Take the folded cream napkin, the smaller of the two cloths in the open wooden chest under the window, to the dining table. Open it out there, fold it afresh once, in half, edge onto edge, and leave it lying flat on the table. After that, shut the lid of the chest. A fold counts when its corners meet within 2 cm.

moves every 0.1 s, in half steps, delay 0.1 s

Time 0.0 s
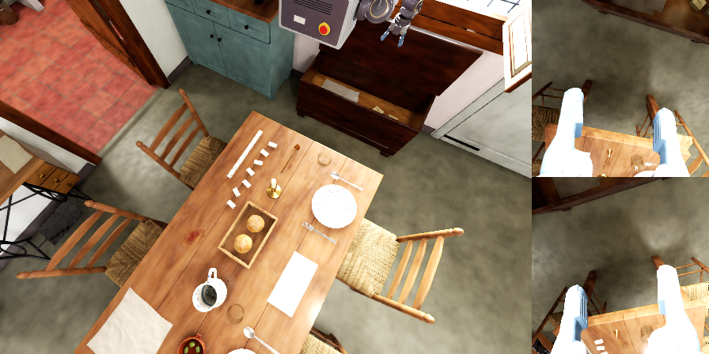C570 R642712495500600500585500448072e622599497 L588707533500600500585500448072e548621561

hold
B505500500
B517500500
B533500500
B547500499
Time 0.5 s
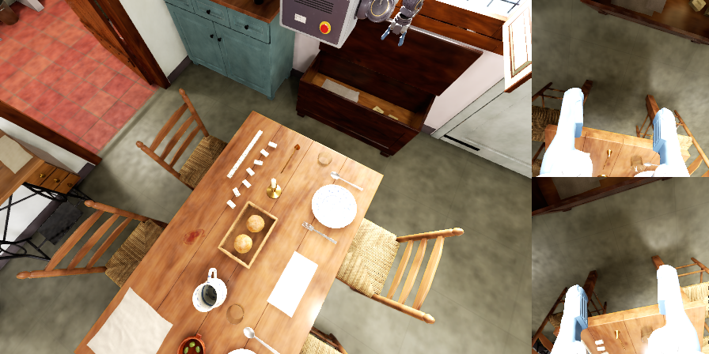C570 R644712498500600500585500448072e624599499 L589707536500600500585500448072e549621563

B556500499
B559500499
B555500500
B544500500
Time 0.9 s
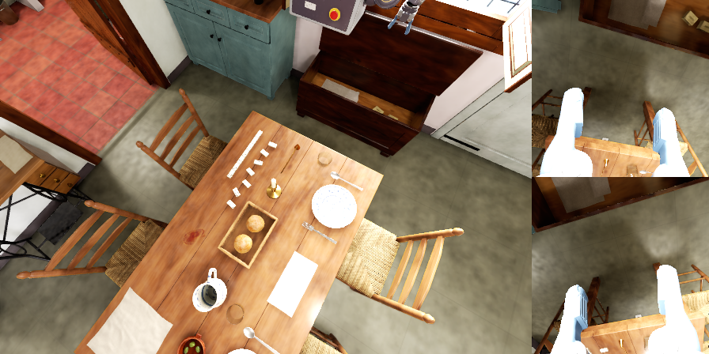C570 R656712517500600500585500448072e635599517 L602707555500600500585500448072e560621581

B529500500
B513500500
hold
hold
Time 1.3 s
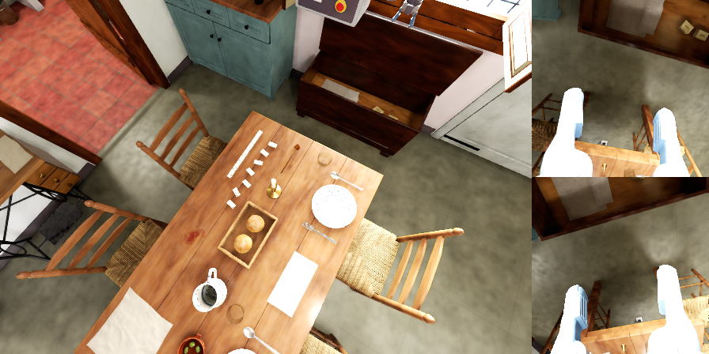C570 R662712527500600500585500448072e642599529 L607707565500600500585500448072e567621593

hold
hold
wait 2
R500504500 L500504500
R500510500e500510500 L500510500e500510500
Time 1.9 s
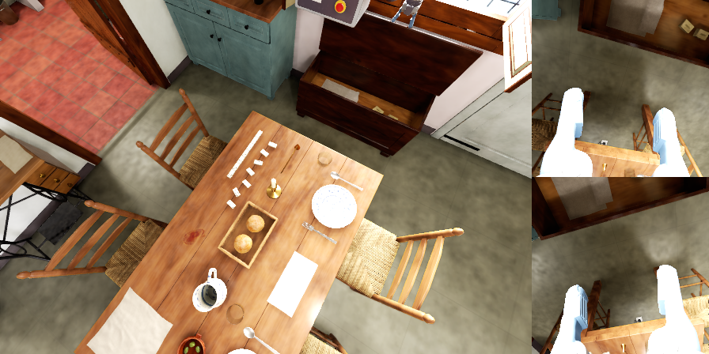C570 R662712526500600500585500448072e642599528 L607707564500600500585500448072e567621592

R500518500e500518500 L500518500e500518500
R500526500e498526499 L500526500e500528500
R500534500e498534499 L500534500e500536500
R500544500e498544499 L500544500e500544500
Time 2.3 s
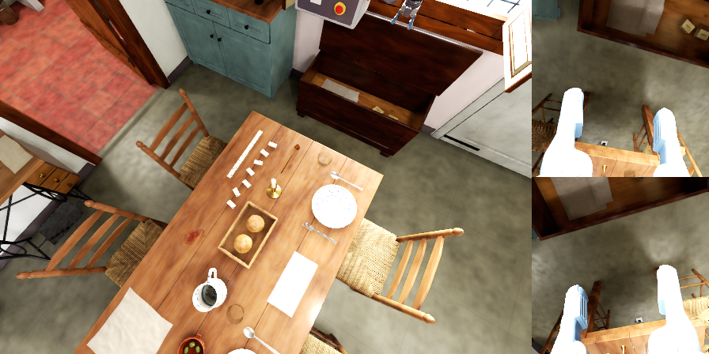C570 R662715526500600500585500448072e642601529 L607710564500600500585500448072e567623592

R500552500e500552500 L500552500e500552500
R500560500e503560502 L500560500e502558501
R500568500e509566505 L500568500e504564500
R500568500e509566505 L500568500e503564499
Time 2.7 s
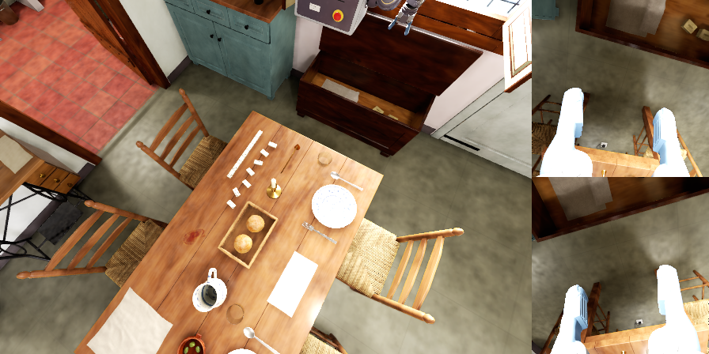C570 R662723526500600500585500448072e642609529 L607718564500600500585500448072e567631592

R500566500e505564503 L500566500e503562499
R500560500e500560500 L500560500e500560500
R500560500e500560500 L500560500e500560500
R500560500e500560500 L500560500e500560500
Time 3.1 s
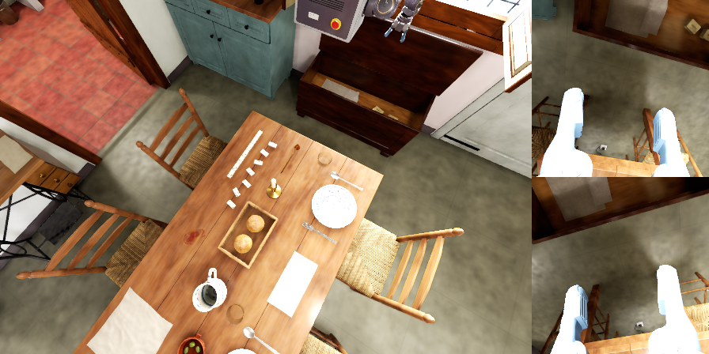C570 R662732526500600500585500448072e643619529 L607727564500600500585500448072e568641592

R500560500e502560501 L500560500e500560500
R500558500e500558500 L500558500e500558500
R500558500e500558500 L500558500e500558500
R500556500e498558499 L500556500e500558500
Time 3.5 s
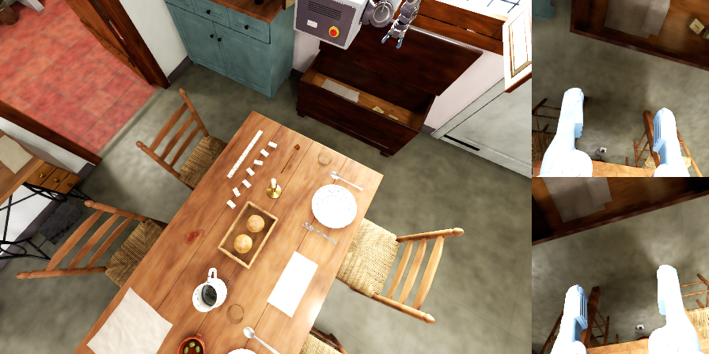C570 R662741526500600500585500448072e643628530 L607737564500600500585500448072e568650592

R500556500e498556499 L500556500e498556499
R500558500e500558500 L500558500e500558500
R500558500e500558500 L500558500e500558500
R500558500e500558500 L500558500e500558500
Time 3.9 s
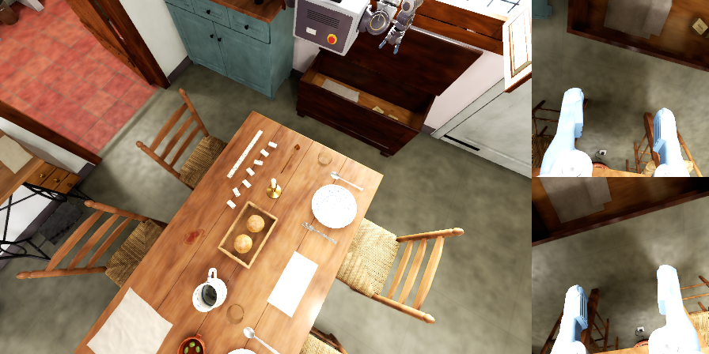C570 R662751526500600500585500448072e643637530 L607747564500600500585500448072e568659592

R500556500e498556499 L500556500e500556500
R500556500e498556499 L500556500e500556500
R500558500e500558500 L500558500e500558500
R500558500e500558500 L500558500e500558500
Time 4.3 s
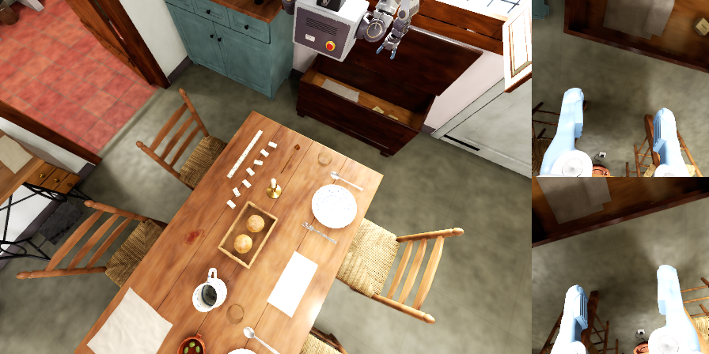C570 R662760526500600500585500448072e643646530 L607756564500600500585500448072e568668592

R500558500e500558500 L500558500e500558500
R500556500e498556499 L500556500e500558500
R500560500e502558501 L500560500e500558500
R500558500e500558500 L500558500e500558500
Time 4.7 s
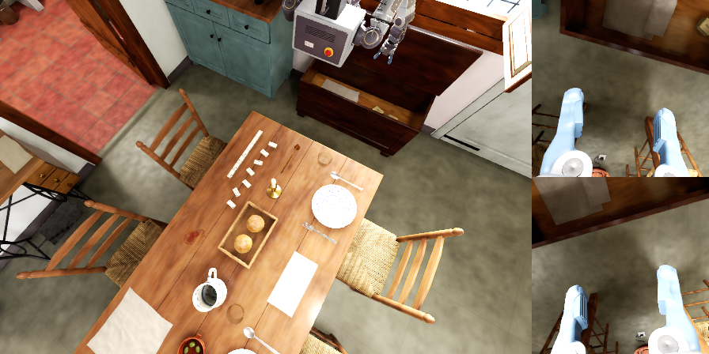C570 R662769526500600500585500448072e643655530 L607764564500600500585500448072e568677592

R500558500e500558500 L500558500e500558500
R500558500e500558500 L500558500e500558500
R500556500e498556499 L500556500e500558500
R500558500e500558500 L500558500e500558500
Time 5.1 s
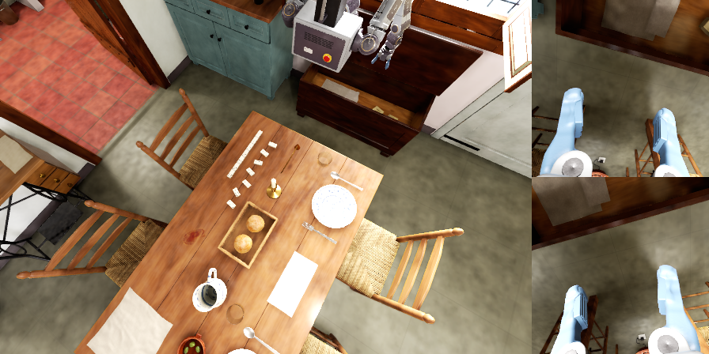C570 R662778526500600500585500448072e643664530 L607774564500600500585500448072e568686592

R500558500e500558500 L500558500e500558500
R500558500e500558500 L500558500e500558500
R500558500e500558500 L500558500e500558500
R500558500e500558500 L500558500e500558500
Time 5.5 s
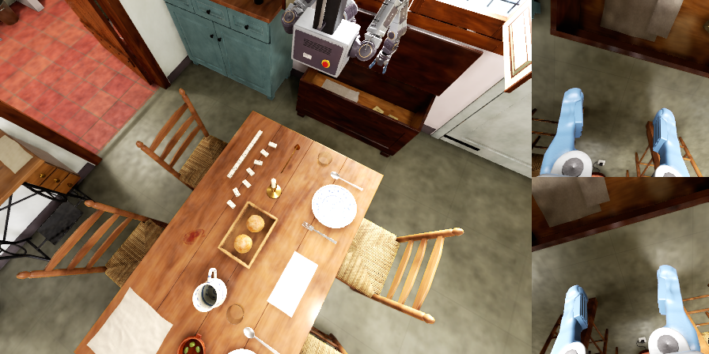C570 R662787526500600500585500448072e643673530 L607783564500600500585500448072e568695592

R500556500e498556499 L500556500e500556500
R500556500e498556499 L500556500e500556500
R500556500e498556499 L500556500e500558500
R500558500e498558499 L500558500e500558500
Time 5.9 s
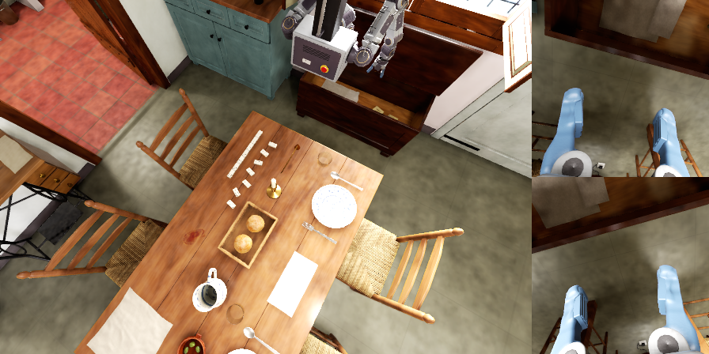C570 R662796526500600500585500448072e643682530 L607791564500600500585500448072e568703592

R500560500e500560500 L500560500e500560500
R500558500e498558499 L500558500e500558500
R500554500e497554498 L500554500e497556501
R500546500e491550495 L500546500e496552500
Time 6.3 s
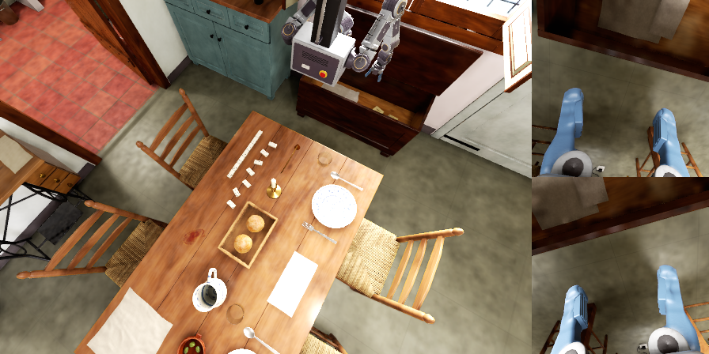C570 R662805526500600500585500448072e643691529 L607800564500600500585500448072e568713592

R500538500e490542494 L500538500e496544500
R500530500e493532496 L500530500e497534501
R500522500e497522498 L500522500e498522499
R500512500 L500512500
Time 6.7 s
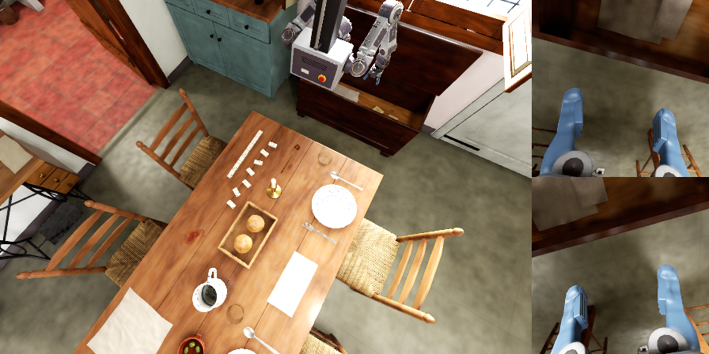C570 R662811526500600500585500448072e642698529 L607806564500600500585500448072e567720592

hold
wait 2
R500502500 L500502500
R500510500e502510501 L500510500e502510501
R500524500e502522501 L500524500e502524501
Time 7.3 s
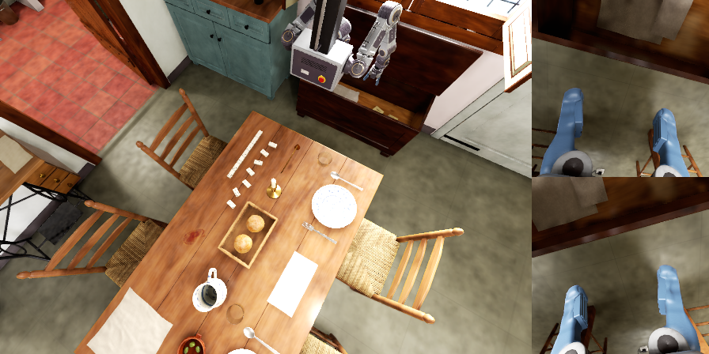C570 R662812526500600500585500448072e641699528 L607807564500600500585500448072e567721592

R500540500e502540501 L500540500e502540501
R500556500e505554503 L500556500e502554501
R500568500e510566506 L500568500e504564500
R500570500e510568506 L500570500e504566500
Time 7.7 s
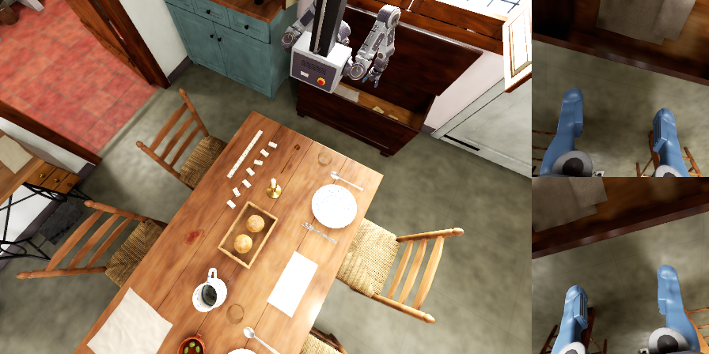C570 R662818526500600500585500448072e642704529 L607813564500600500585500448072e567726592

R500566500e507564504 L500566500e503562499
R500560500e502560501 L500562500e500560500
R500558500e500558500 L500558500e500558500
R500556500e498558499 L500556500e500558500
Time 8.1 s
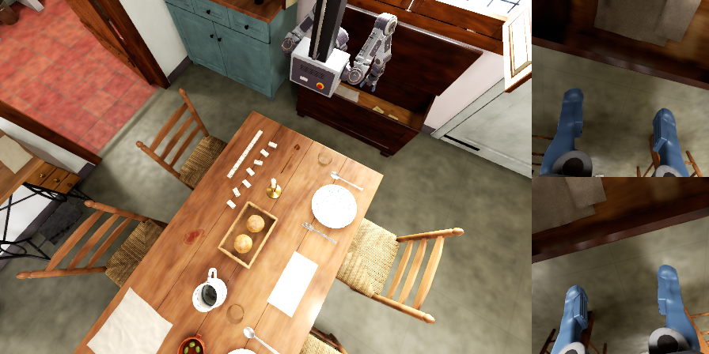C570 R662828526500600500585500448072e643714530 L607824564500600500585500448072e568736592

R500558500e500558500 L500556500e500558500
R500558500e500558500 L500556500e500558500
R500558500e498558499 L500556500e500556500
R500556500e497556498 L500556500e498556499
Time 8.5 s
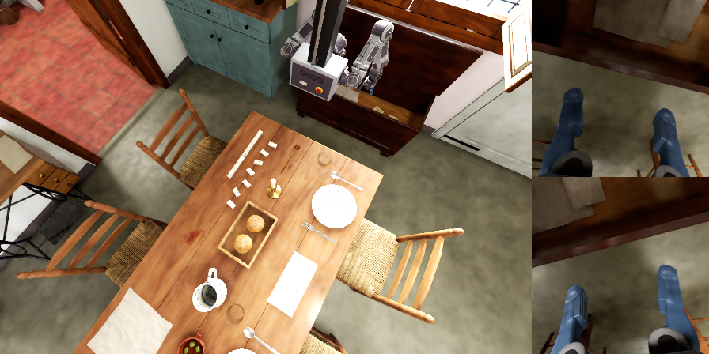C570 R662837526500600500585500448072e643723530 L607833564500600500585500448072e568745592

R500548500e490550494 L500550500e496554500
R500536500e488538493 L500538500e496542500
hold
hold
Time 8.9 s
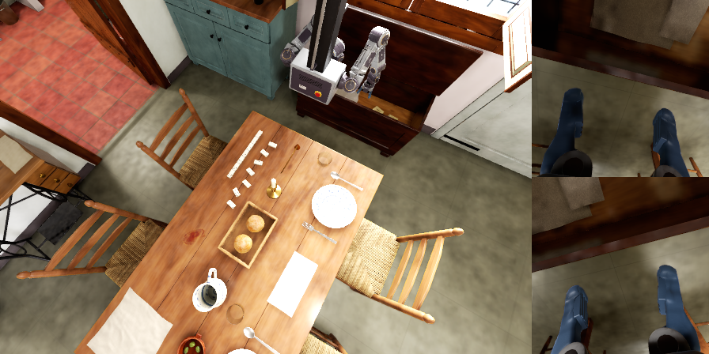C570 R662844526500600500585500448072e642731529 L607840564500600500585500448072e567753592

hold
hold
hold
hold
R499500509499500502500
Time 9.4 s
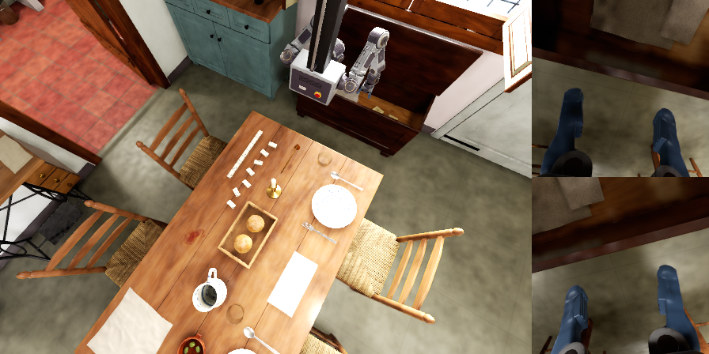C570 R662845526500600500585500448072e642732529 L607840564500600500585500448072e567754592

R502500520496500502497
R507500541494500503500 L500500500
R511500562490500506492
R514502589489500507500
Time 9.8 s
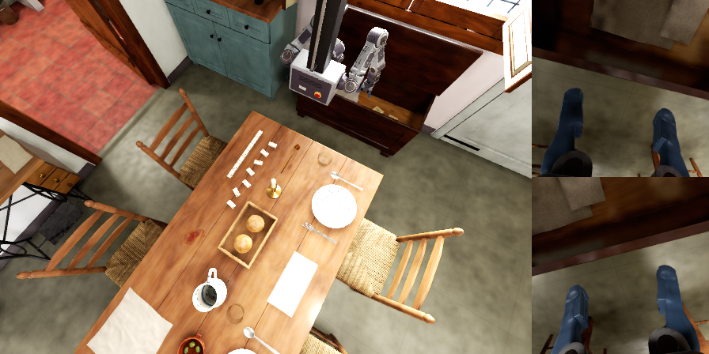C570 R662845529499600498585500448068e641733530 L607840564500600500585500448072e567754592

R517502611485502510494
R516506625484502512500
R514510628482502511493
R506526619484502512500
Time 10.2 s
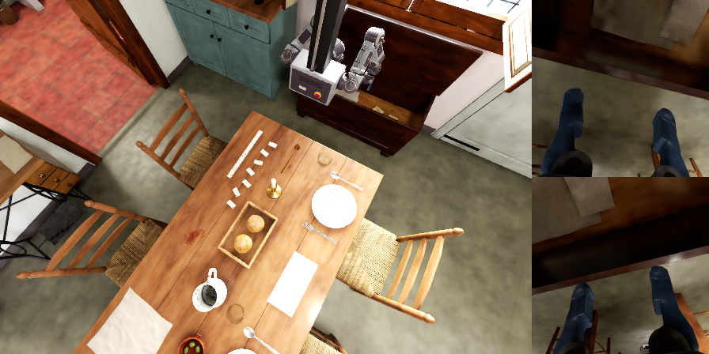C570 R665845546494599490585500447057e639737536 L607840564500600500585500448072e567754592

R496544604486500508494
R482570584489500507500
R470590564493500505495
R458610545495500504500
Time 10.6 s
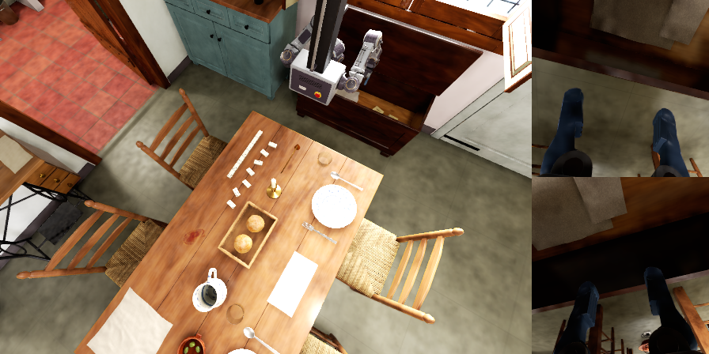C570 R665850560489598482585500447048e642747544 L607840564500600500585500448072e567754592

R453624530498500503496
R452632519
R456634512
R465632505
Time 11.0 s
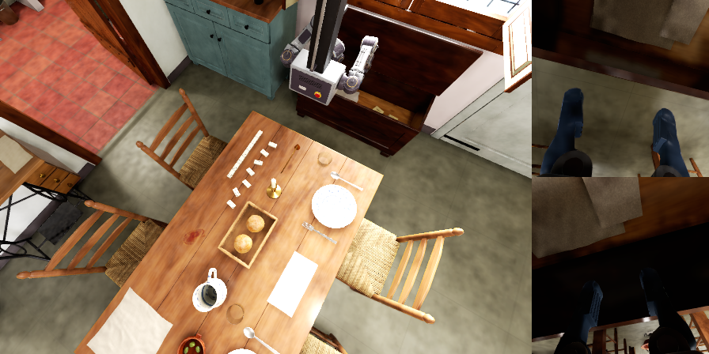C570 R657871567487597479585500447040e644762551 L607840564500600500585500448072e567754592

R473628498
R479622493501500498500
R486616488
R491602488
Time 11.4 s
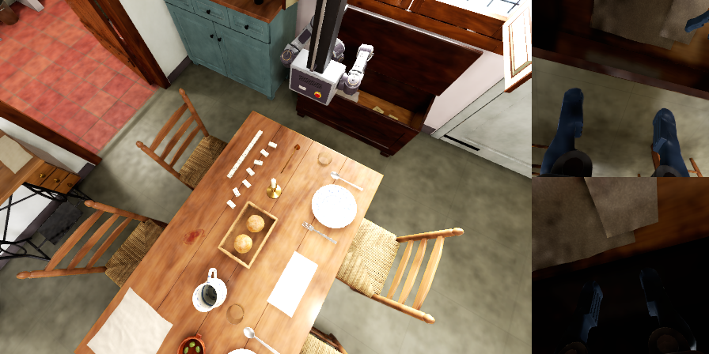C570 R653890567487597479585500447040e645779555 L607840564500600500585500448072e567754592

R494586487
R497564489
R500544493
R500526496
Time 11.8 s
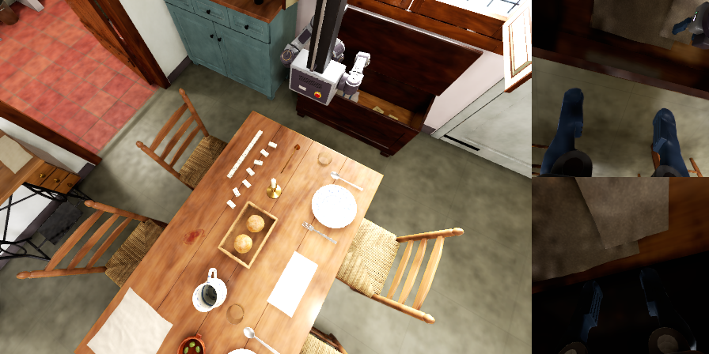C570 R651903565487597479585500447040e645792555 L607840564500600500585500448072e567754592

hold
hold
hold
hold
R501512498
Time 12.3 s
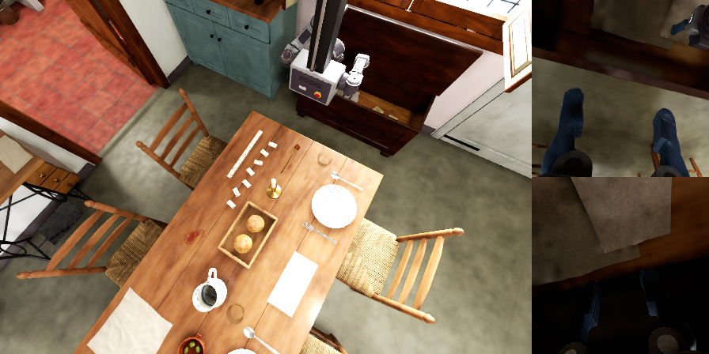C570 R651905565487597479585500447040e645795554 L607840564500600500585500448072e567754592

R500526496500500500497
R501552491
R499574486
R499586486
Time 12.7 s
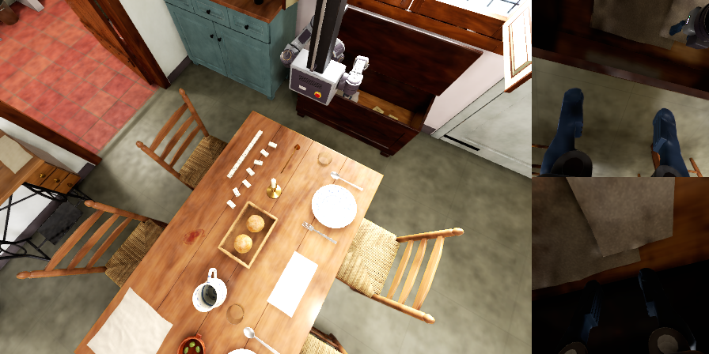C570 R652910564487597479585500447037e645799553 L607840564500600500585500448072e567754592

R500584488502498501500
R500568493
R499548497
R501528498
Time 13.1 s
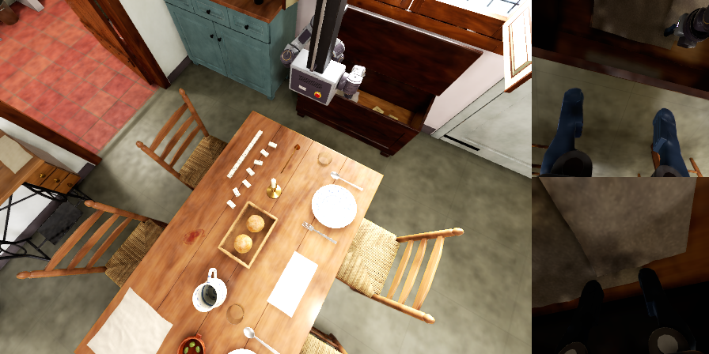C570 R651922563487597479585500447037e644813548 L607840564500600500585500448072e567754592

hold
hold
hold
hold
hold
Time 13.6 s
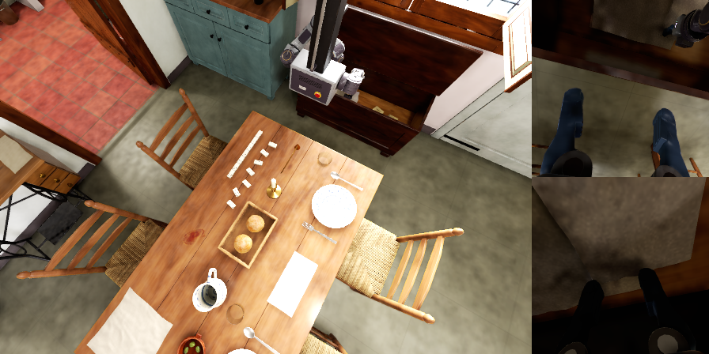C570 R652925563487597480585500447037e643817546 L607840564500600500585500448072e567754592

R499504502
R499510502
R500514500
R500516500
R500516500
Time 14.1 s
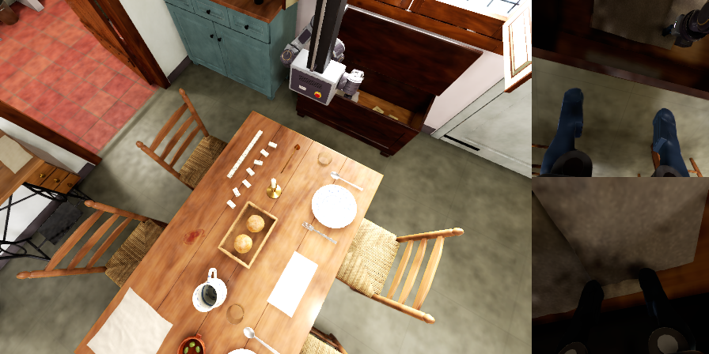C570 R652926563487597480585500447037e643819545 L607840564500600500585500448072e567754592

R500516500
R500516500
R500516500
R500516500
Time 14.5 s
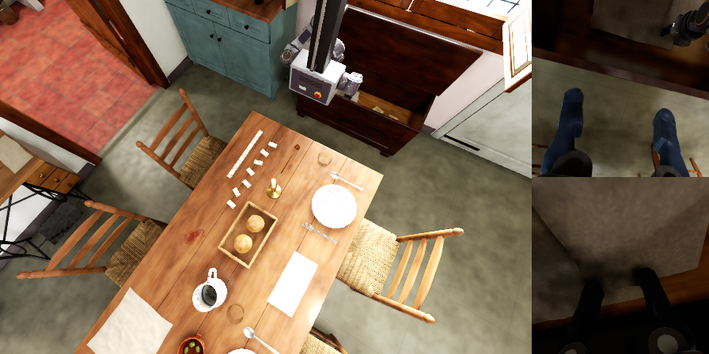C570 R652929563487597480585500447037e642823542 L607840564500600500585500448072e567754592

R500516500
R499518502
R498500499
hold
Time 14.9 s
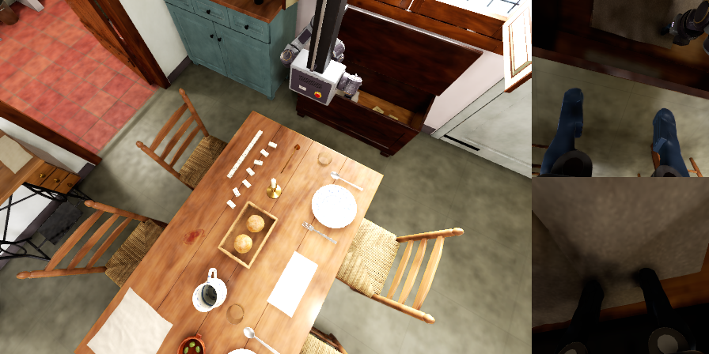C570 R652930563486597479585501448037e641826539 L607840564500600500585500448072e567754592

hold
hold
hold
hold
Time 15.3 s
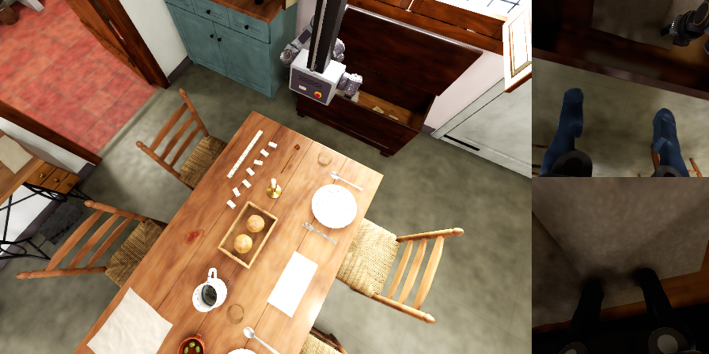C570 R652929563487597480585501447037e641825541 L607840564500600500585500448072e567754592

hold
R499504497500500500490
R499504497500500500490
R499504497500500500490
R499502497498500499490
